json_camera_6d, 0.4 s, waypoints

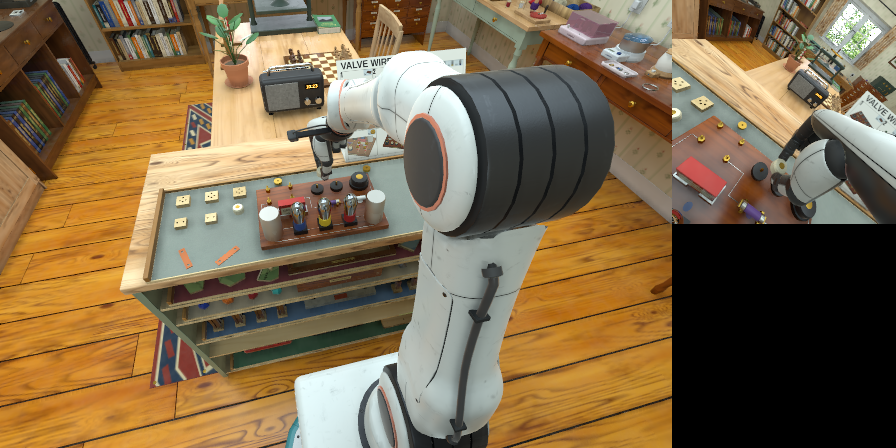R -36 -150 851, -1 64 77, -31 -74 60, 10, tips 22 45 176, 22 89 178, 9 64 89, -14 61 79, -31 59 72. Base. Camera 673, 0 -63 -77
{"arm": {"position": [-0.036, -0.150, 0.851], "rotation": [-0.952, 0.231, -0.203, -0.307, -0.737, 0.602], "gripper": 0.010, "thumb": [0.022, 0.045, 0.176], "index": [0.022, 0.089, 0.178], "middle": [0.009, 0.064, 0.089], "ring": [-0.014, 0.061, 0.079], "little": [-0.031, 0.059, 0.072]}, "base": [0.000, 0.000, 0.000]}

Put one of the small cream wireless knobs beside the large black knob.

{"arm": {"position": [0.003, -0.142, 0.875], "rotation": [-0.974, 0.175, -0.144, -0.227, -0.758, 0.611], "gripper": 0.000, "thumb": [0.024, 0.070, 0.167], "index": [0.026, 0.063, 0.169], "middle": [0.009, 0.063, 0.090], "ring": [-0.015, 0.062, 0.079], "little": [-0.030, 0.059, 0.072]}, "base": [0.000, 0.000, 0.000]}
